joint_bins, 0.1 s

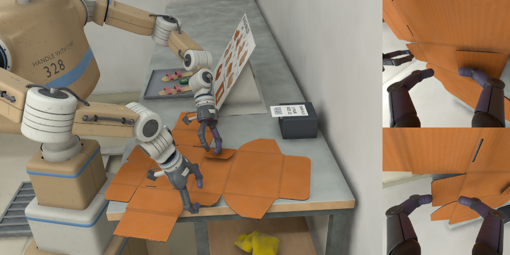R joints 83 26 -110 82 -40 -10 51, 508 -157 24, 33 28 -90, -9 96 27, 47, tips 0 -34 131, 0 30 131. L joints 67 22 -90 70 -33 3 32, 502 34 37, 25 -67 -70, 24 75 -62, 44, tips 0 31 131, 0 -30 131. Torso joints 517. Base. Camera 761 -977 726, -26 83 -49, 96 25 -8

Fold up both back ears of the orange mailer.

131 128 130 130 124 128 131 63 128 129 128 128 128 128 128 128 128 128 128 128 128 93 128 128 128 128 128 128 128 128 128 128
